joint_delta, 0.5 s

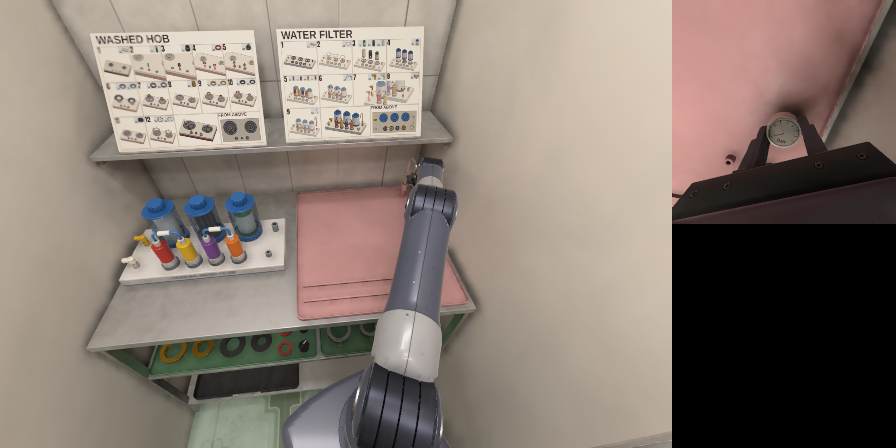R joints 43 79 23 0 78 -57, 551 -465 37, 0 0 -100, 23 -97 0, 42. Torso joints 509. Base. Camera 15 117 738, 64 -30 -70, -43 -90 0

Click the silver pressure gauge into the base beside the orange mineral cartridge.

R500481499500519500490 B500500500
